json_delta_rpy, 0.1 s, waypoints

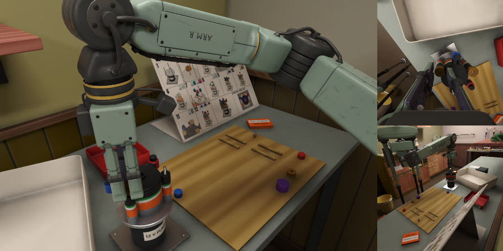R 540 331 963, 0 0 -100, 99 -13 0, 29. Base. Camera 200 349 1237, 83 -31 -47, -36 -93 -2

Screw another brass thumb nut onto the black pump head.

{"arm": {"position": {"x": 0.1, "y": 0.0, "z": -0.1}, "rotation": {"roll": 0.0, "pitch": 0.0, "yaw": -18.5}, "grip": 0.11}, "base": {"forward": 0.3, "left": 0.6, "turn_left": 0.0}}
